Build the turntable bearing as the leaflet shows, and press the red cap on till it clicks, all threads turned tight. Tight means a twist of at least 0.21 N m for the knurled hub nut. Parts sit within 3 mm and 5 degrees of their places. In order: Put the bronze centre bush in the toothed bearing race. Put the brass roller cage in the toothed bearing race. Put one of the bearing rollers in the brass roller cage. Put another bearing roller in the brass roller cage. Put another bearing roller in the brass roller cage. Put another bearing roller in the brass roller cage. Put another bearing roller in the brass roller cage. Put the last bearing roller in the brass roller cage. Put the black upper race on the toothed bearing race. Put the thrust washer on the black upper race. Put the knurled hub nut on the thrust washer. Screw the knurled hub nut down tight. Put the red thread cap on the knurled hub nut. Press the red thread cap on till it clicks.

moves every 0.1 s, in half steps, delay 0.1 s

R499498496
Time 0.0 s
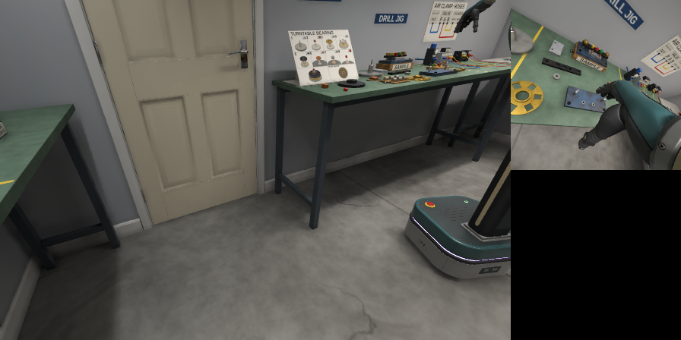C530 R782500628500600500489500599096t515488623i521606624m504606625r487607622l472604602e859482580

hold
R497498499i501500500r500489501l500498501
Ri502500500m501500500r500458494l502476507
Ri502500500m502500500r502437467l506446496
Rm502500500r503450448l507440468
Rl505463455
Rl501490465
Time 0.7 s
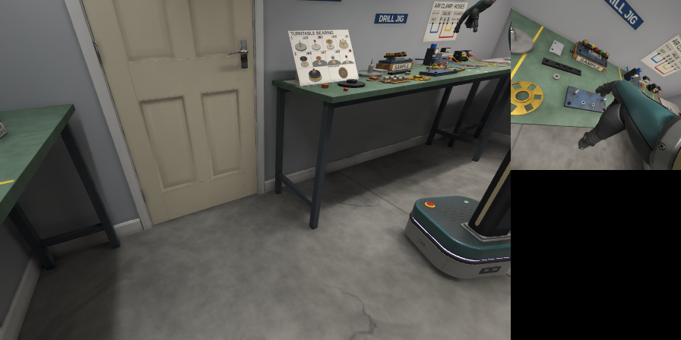C530 R782500628500600500489500599096t515488623i523605624m506606625r489542590l477549597e859482580

Rl500500486
Rr500501495l500501494
B500504503
B501513511
B503526522
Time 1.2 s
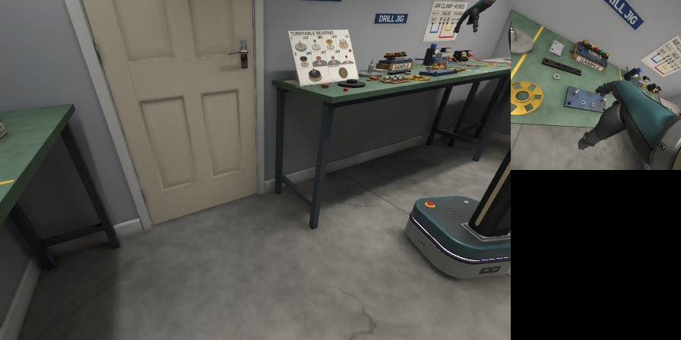C530 R782500628500600500489500599096t515488623i523606624m506606625r490540567l479539560e858482581

B504540533
B504552541
B504561548
B504566552
B504567555
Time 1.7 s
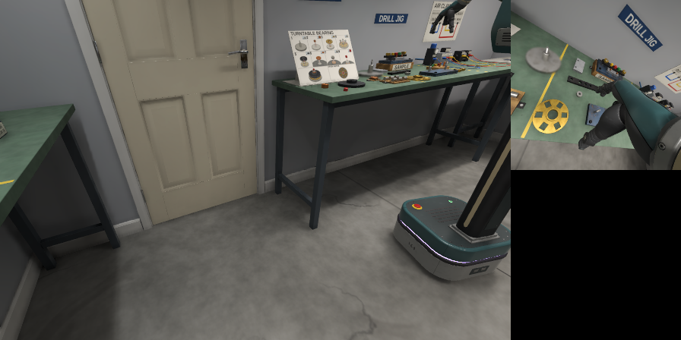C530 R738500627500600500475500597096t515488623i523606624m506606625r490540566l479539560e815482592

R503500497 B504566554
B503563551
B503557545
B503547539
B503535530
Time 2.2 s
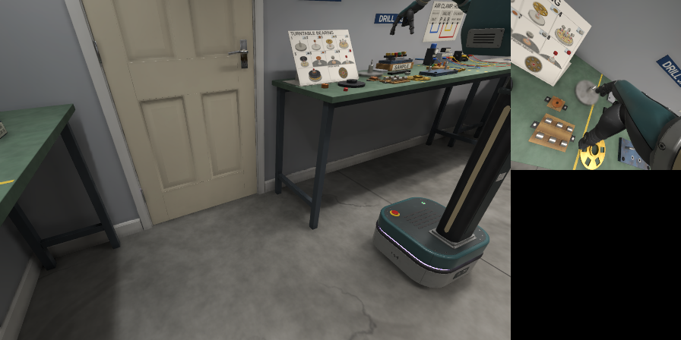C530 R687500617500600500460500592096t515488623i523606624m506606625r490540566l479539560e775482595

B502523519
hold
hold
hold
hold
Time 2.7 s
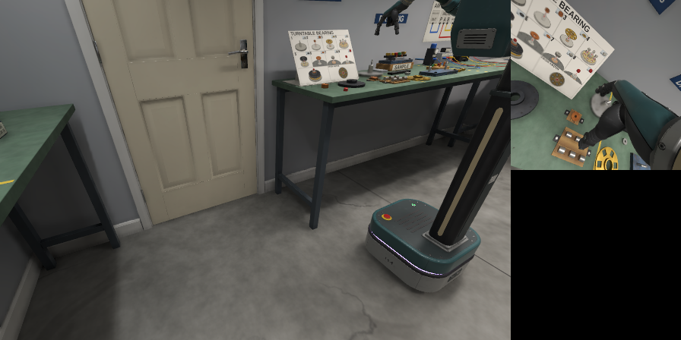C530 R669500611500600500454500589096t515488623i523606624m506606625r490540566l479539560e758482595

hold
hold
hold
hold
hold
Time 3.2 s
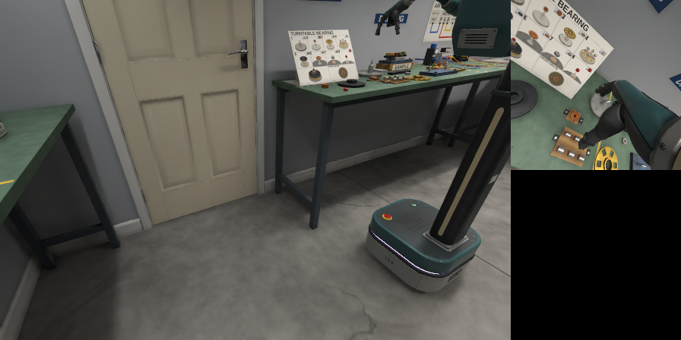C530 R669500612500600500454500589096t515488623i523606624m506606625r490540566l479539560e758482595

hold
hold
R484492491500498500500
R466488483500496500500
R441502473500494500500
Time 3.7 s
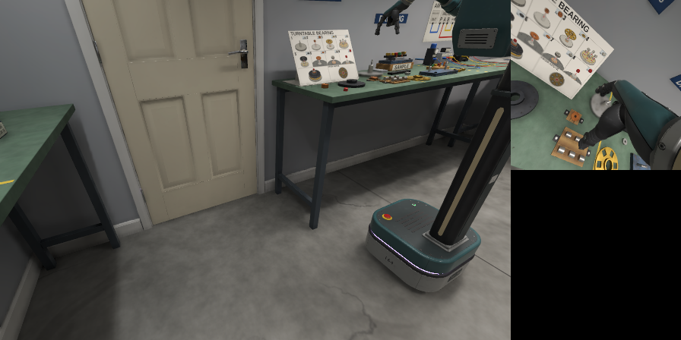C530 R668499611500600499454500589096t515488623i523606624m506606625r490540566l479539560e757482595

R423528465502492499500t500503501i500494501m500497500
R412546460500490500500t500508501i500489501m500492500
R410552461500490500500t500512501i501486501m500488500
R410554461500490500500t500511500i501488500m500488500e430520503
R410556459502490499500t500511500i500489500m500488500
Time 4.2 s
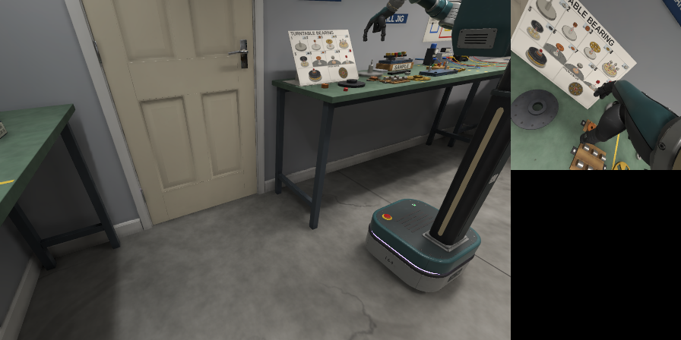C530 R648508603500600499447501585081t515498624i524592626m506596625r490540566l479539560e740485598

R410554459501488502500t500512500i500496500m500488500
R412556459501488502500t500507500i500496500m500495500
R412556460500490500500t500505500i500497500m500496500
R410554461500490500500t500511499i499493499m500495499r500500499l500500499
R410556461501490502500t500501500i500499500m500498500l501500500e423522478
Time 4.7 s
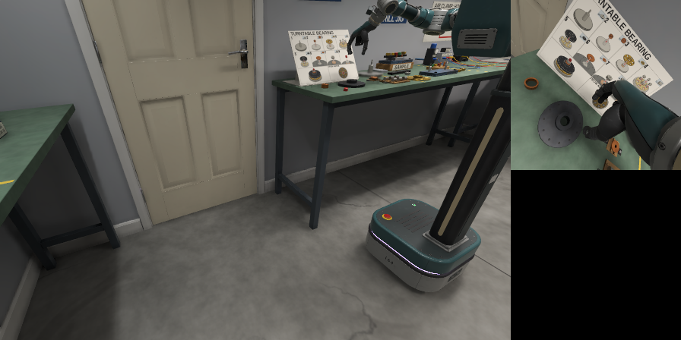C530 R625522593501600499439501579058t515511624i524583626m506584625r490540566l479539560e721491596

R412556460501490502500e426520474
R412554460503490501500
R412554460503490501500
R410556461500490500500
R413556462500490500500e427506459
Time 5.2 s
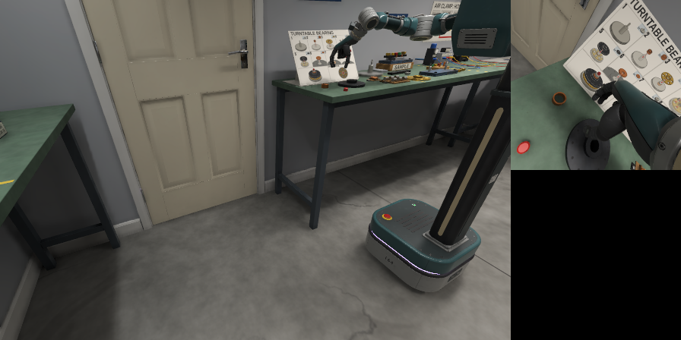C530 R602537584501600500432500573056t515511624i524582626m506582625r490540566l479539560e701497589

R421552466501490502500e435492463
R434546472501492502500e448500464
R458542480e463512471
R481536488501498502500e483518483
R495520498
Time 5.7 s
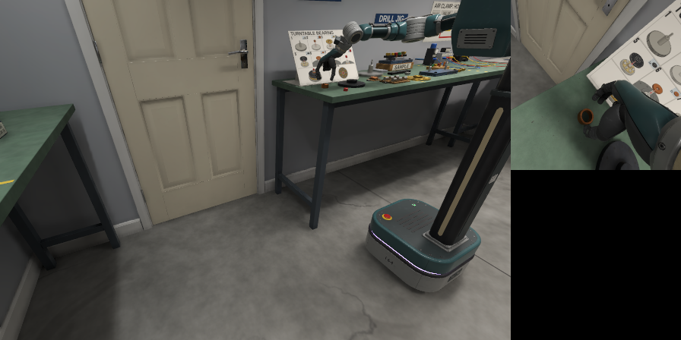C530 R585549577501600500428501569056t515511624i524582626m506582625r490540566l479539560e686498579

hold
hold
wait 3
R503498497
hold
hold
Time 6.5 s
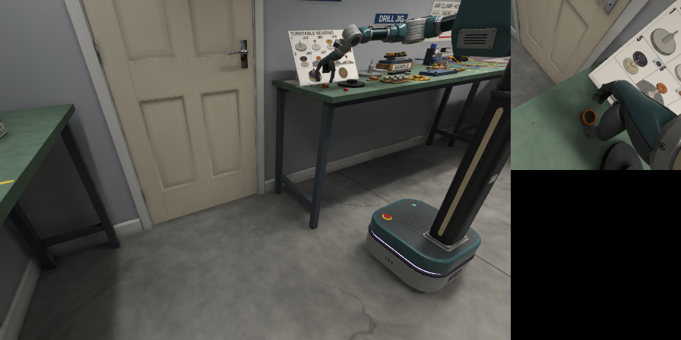C530 R585551577500600500427500569056t515511624i524582626m506582625r490540566l479539560e686500579

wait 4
R501500497
R504504499
R506508500
R509510501
R506510500
R504510499
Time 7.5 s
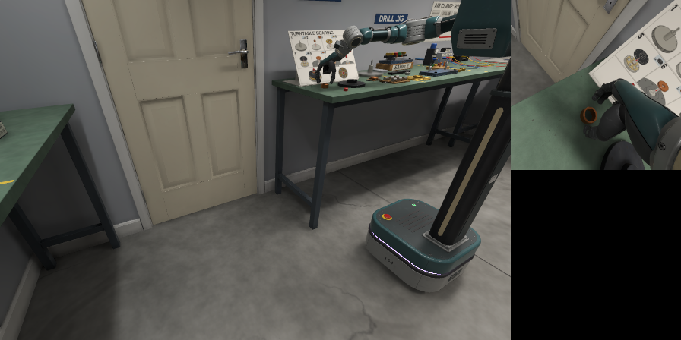C530 R586553577500600500427500569056t515511624i524582626m506582625r490540566l479539560e687501579

R502510499
R502510499
R502510499
R502510499
R501510497
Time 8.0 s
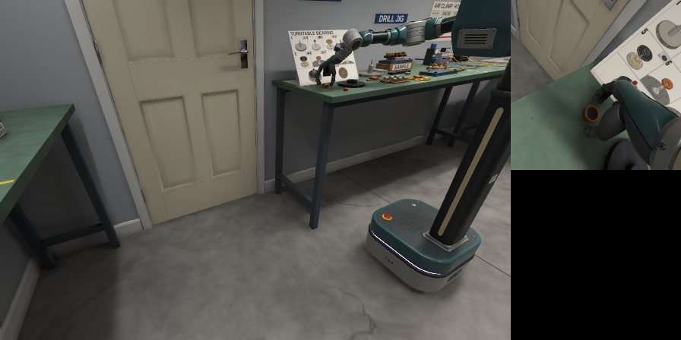C530 R587555577500600500427500569056t515511624i524582626m506582625r490540566l479539560e687502579

R501510497
R499510498500498500500
R499510498
R501510497
R501498497
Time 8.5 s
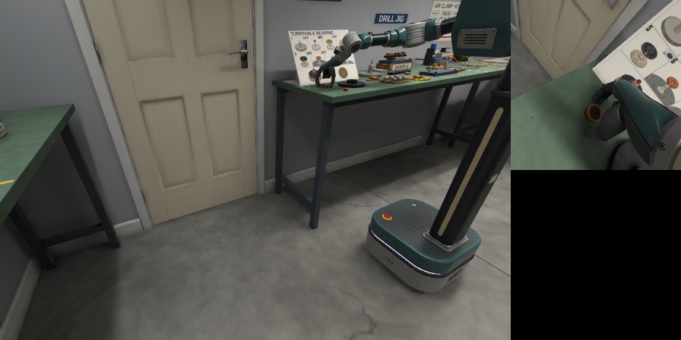C530 R586558577500600500427500568056t515511624i524582626m506582625r490540566l479539560e687504579

hold
hold
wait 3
R502500499
R502504499
R504508499500502500500
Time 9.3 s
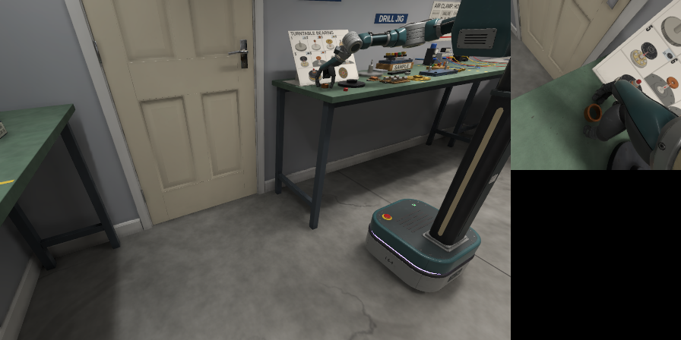C530 R587558577500600500427500568056t515511624i524582626m506583625r490540566l479539560e687504579

R503510497
R501500497
hold
Rm500499500
hold
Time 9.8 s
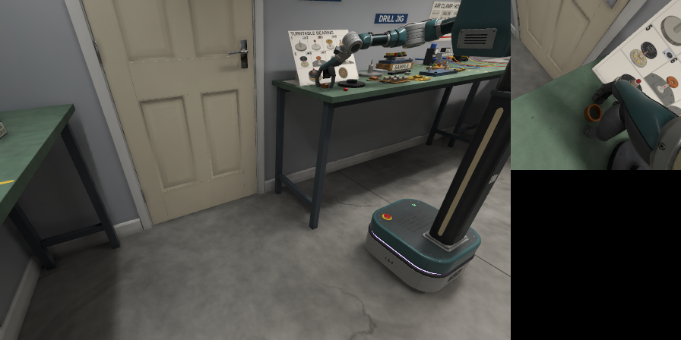C530 R587558577500600500427500569056t515511624i524582626m506583625r490540566l479539560e687504578

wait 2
R502494499499500498500
R502490499t500503500i500497500m500497500
Rt500508500i500492500m500492500
R501496497t500512500i500488500m500488500
R501498497t500511500i500488500m500488500
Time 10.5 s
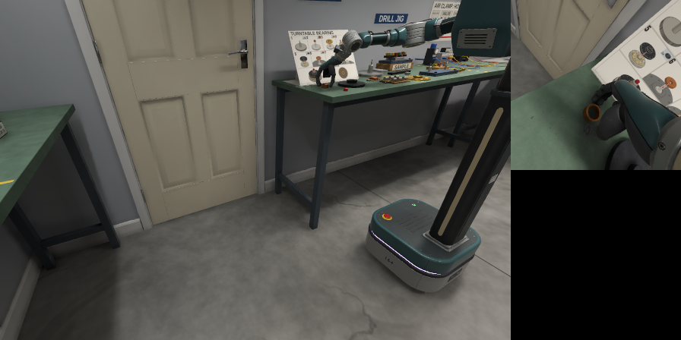C530 R587557577501600500427501569046t515516624i524577626m506577625r490540566l479539560e687503579

Rt500510500i500494500m500493500
Rt500499500i500494500m500495500
Rt500506499i499495499m500497499l500500499
Rt501515496i499492498m500493497r500500497l500500497
Rt502524493i498490497m500491496
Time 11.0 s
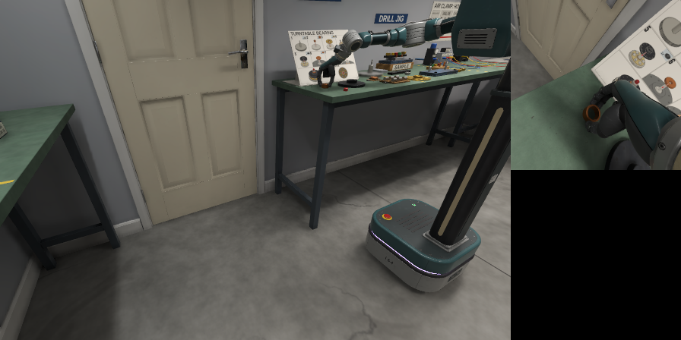C530 R587556577501600500427501569032t515521625i524568626m506568625r490540565l479539559e687503579

Rr500500497l500500497
Rt503523493i498487496m500489496r500500497l501500498
Rr500500497l501501498
Rr500500497l500501498
R501494497
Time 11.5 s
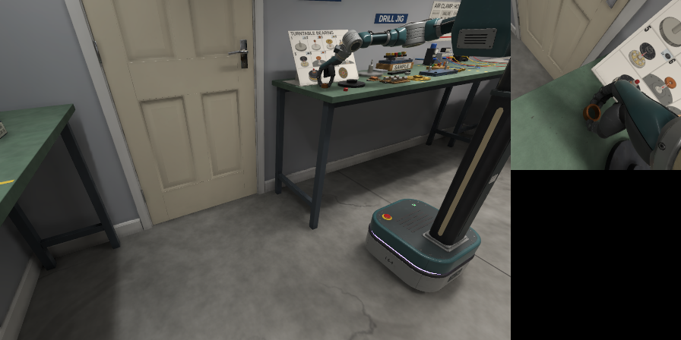C530 R587557577501600500427501569030t515523624i524568625m507568625r490540560l479540555e687503579

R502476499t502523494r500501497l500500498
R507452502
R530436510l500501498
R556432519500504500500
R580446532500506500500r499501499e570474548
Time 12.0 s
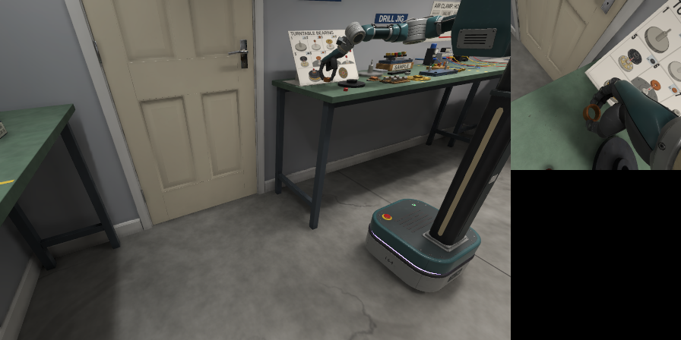C530 R590547579501600500427500569030t515523624i524568625m507568625r491541557l479541552e689500581

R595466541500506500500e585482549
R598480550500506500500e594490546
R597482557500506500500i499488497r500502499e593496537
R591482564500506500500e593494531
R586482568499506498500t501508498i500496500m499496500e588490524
